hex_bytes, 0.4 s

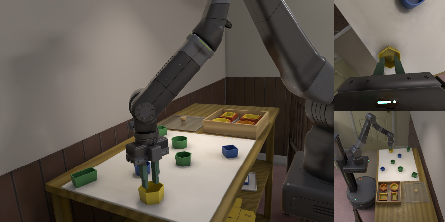R -69 361 658, 0 100 0, 79 0 61, 26. Base. Camera 1243, -1 24 97, 100 6 0

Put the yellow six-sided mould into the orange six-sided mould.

801819828800800800C3F800800800
